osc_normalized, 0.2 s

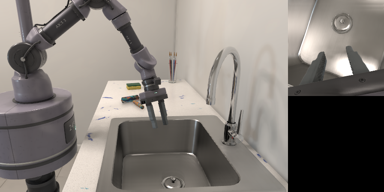R 534 -24 940, 21 -32 -93, -85 -52 -2, 45. Camera 421 -885 1331, 5 95 -30, 100 -6 -1

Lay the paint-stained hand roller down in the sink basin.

[-0.076, 0.254, 0.156, 0.091, 0.057, -0.018, 0.19]
